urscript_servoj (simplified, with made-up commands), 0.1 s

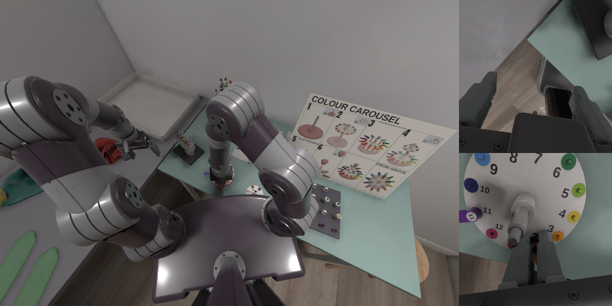R joints -42 25 24 126 -3 5 -130, 264 -9 43, 0 0 -100, -9 -100 0, 11. L joints 19 11 16 113 0 39 -19, 378 300 183, 1 0 -100, 0 -100 0, 94. Torso joints 783. Base. Camera 7 -8 747, 50 -7 -86, -14 -99 0
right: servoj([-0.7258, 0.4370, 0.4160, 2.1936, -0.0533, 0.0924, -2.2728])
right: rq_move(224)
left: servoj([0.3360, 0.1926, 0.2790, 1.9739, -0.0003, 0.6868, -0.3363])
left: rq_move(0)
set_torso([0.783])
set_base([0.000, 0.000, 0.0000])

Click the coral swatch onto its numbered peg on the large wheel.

right: servoj([-0.7250, 0.4457, 0.4194, 2.1892, -0.0484, 0.0865, -2.2785])
right: rq_move(255)
left: servoj([0.3359, 0.1932, 0.2783, 1.9726, -0.0003, 0.6885, -0.3362])
